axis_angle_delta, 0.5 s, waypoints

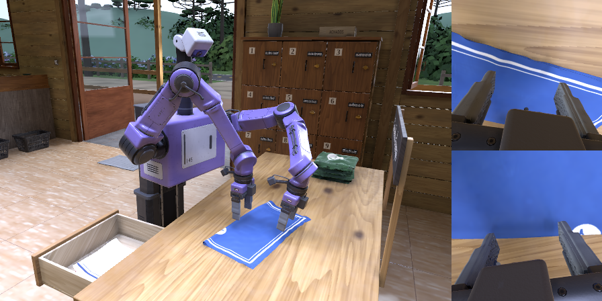R 342 -1 863, -2 5 -100, 11 -99 -5, 80. L 503 37 863, -20 0 -98, 11 -99 -2, 80. Base. Camera 935 -878 1414, -58 76 -29, 79 62 2

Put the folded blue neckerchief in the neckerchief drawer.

right position: -0.7 0.6 -0.3; rotation: -0.29 -0.16 -0.94 2.7; gripper: 8.4
left position: -0.1 -0.9 -0.2; rotation: -0.15 -0.33 -0.93 2.8; gripper: 8.4
base: 0.0 0.0 0.0
